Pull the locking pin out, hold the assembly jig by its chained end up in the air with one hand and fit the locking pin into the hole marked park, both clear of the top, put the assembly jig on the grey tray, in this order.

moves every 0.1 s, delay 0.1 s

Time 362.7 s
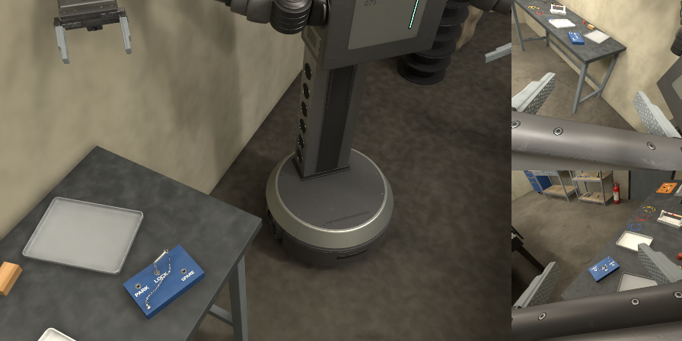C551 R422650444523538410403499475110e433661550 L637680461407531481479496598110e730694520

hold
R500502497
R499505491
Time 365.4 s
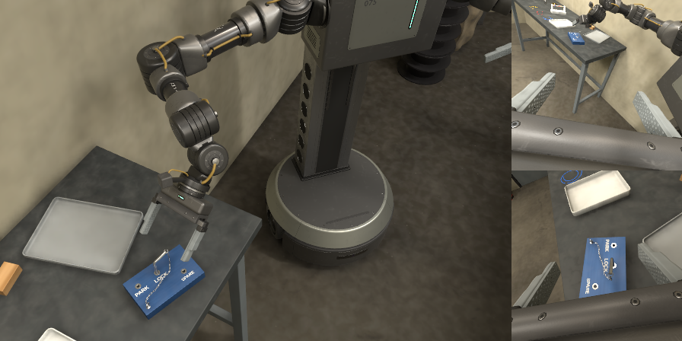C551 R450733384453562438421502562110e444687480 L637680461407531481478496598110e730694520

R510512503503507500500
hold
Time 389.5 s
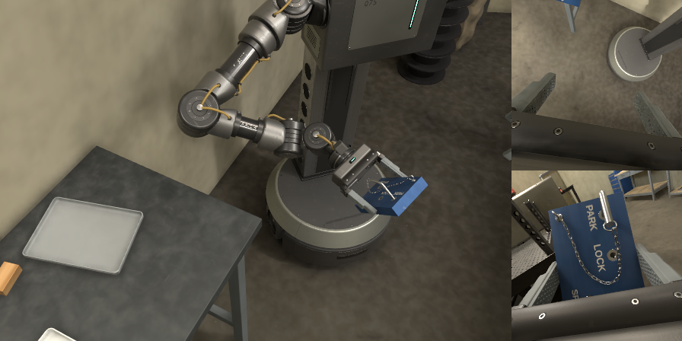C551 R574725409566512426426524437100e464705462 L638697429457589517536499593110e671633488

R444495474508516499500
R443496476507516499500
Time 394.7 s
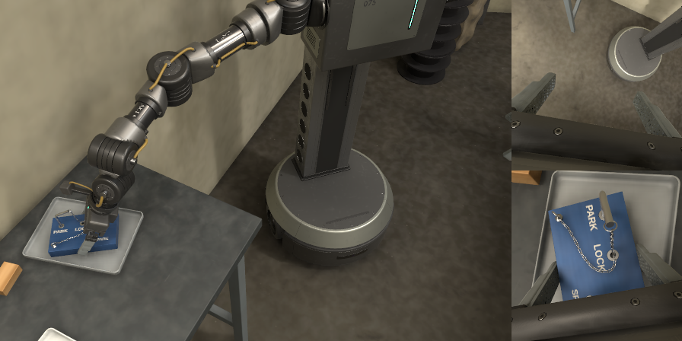C551 R392761411447585493487500599100e451687471 L638697429457589517536499593110e671633488

hold
hold
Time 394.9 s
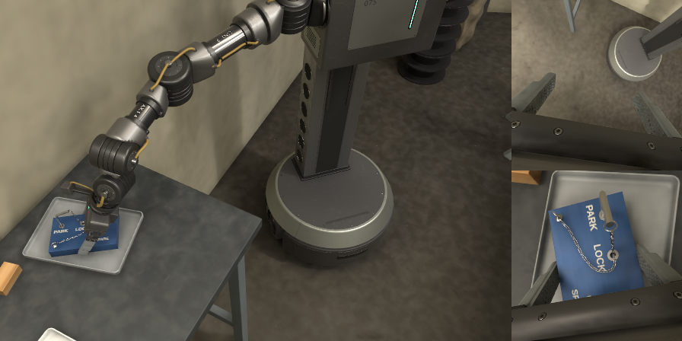C551 R392761411447585493487500599100e451687471 L638697429457589517536499593110e671633488

hold
hold
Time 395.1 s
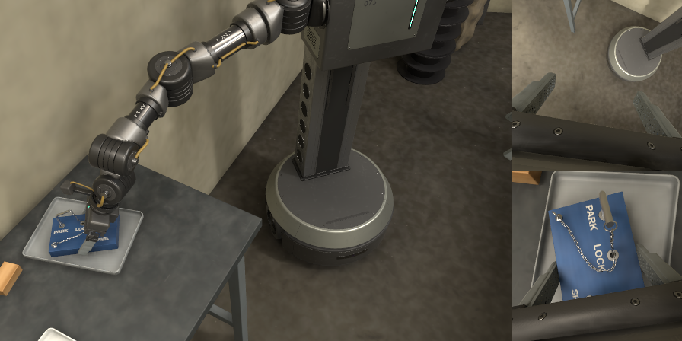C551 R392761411447585493487500599100e451687471 L638697429457589517536499593110e671633488

hold
R502496501
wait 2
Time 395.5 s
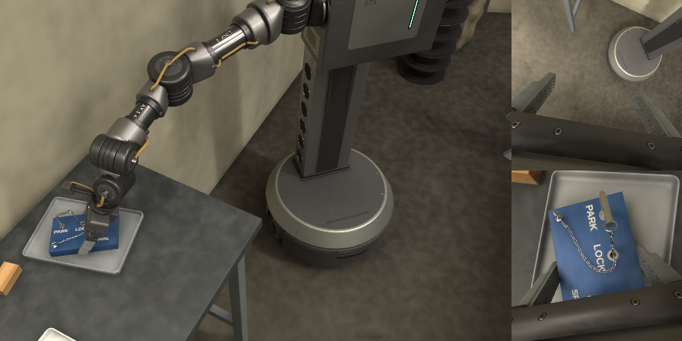C551 R392761412447585493487500599100e451687471 L638697429457589517536499593110e671633488

R502496500
hold
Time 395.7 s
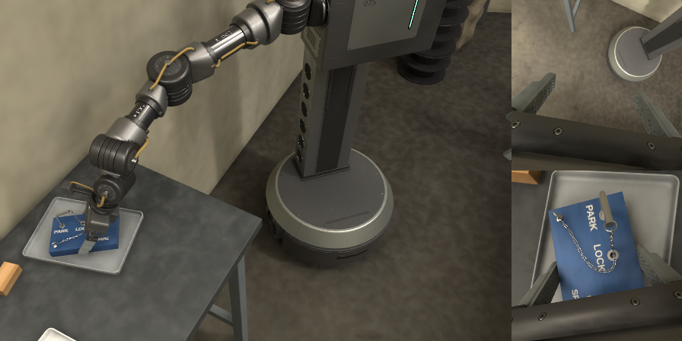C551 R392761412447585493487500599100e450687471 L638697429457589517536499593110e671633488

hold
R502496501499500500510
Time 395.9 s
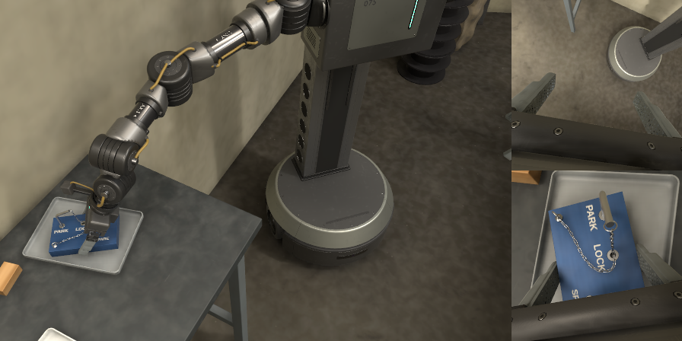C551 R392761411447585493487500599100e451687471 L638697429457589517536499593110e671633488

hold
hold
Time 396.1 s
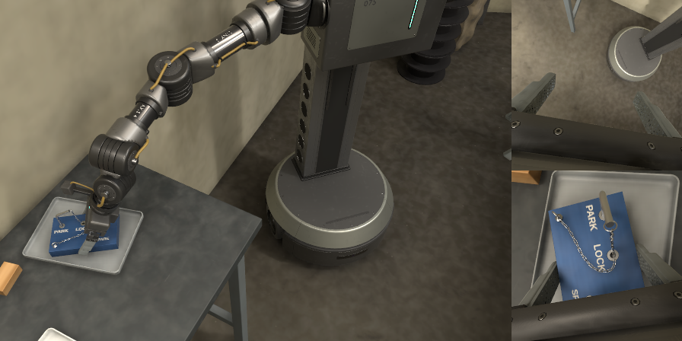C551 R392761411447585493487500599100e451687471 L638697429457589517536499593110e671633488

hold
hold
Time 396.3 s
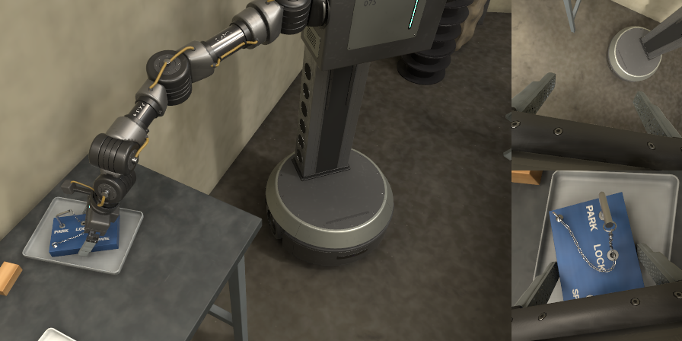C551 R392760412447584493487501599110e450687472 L638697429457589517536499593110e671633488

hold
R500498500
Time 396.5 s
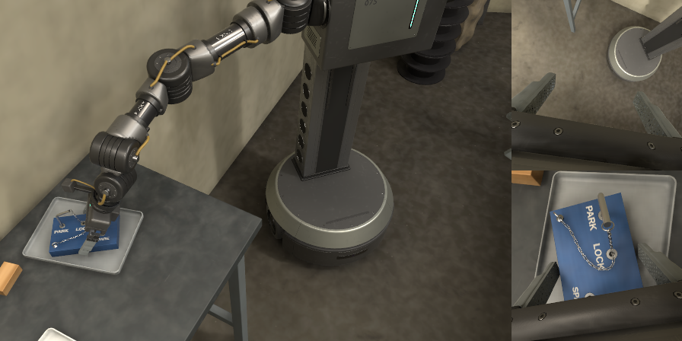C551 R393760412447584493487501599110e450687472 L639697430457589517536500593110e671633488

R502492500
R505482501
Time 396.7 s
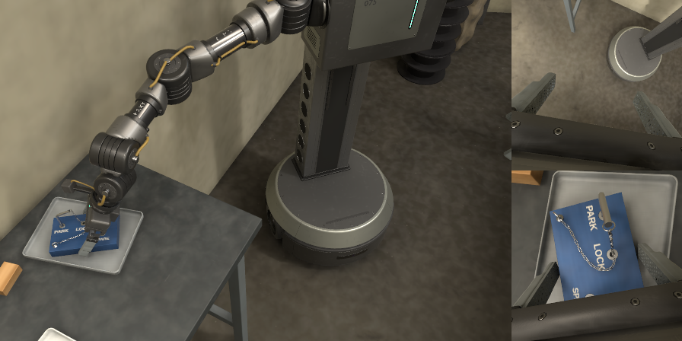C551 R392760412447585493487501599110e450687472 L638697429457589517536499593110e671633488

R509471501
R513462499e497481504
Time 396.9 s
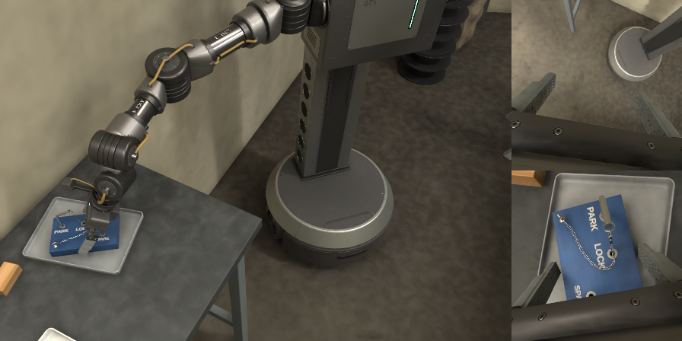C551 R393757412447585493487501599110e449686473 L638697429457589517536499593110e671633488

R518456496e500478500
R521455493
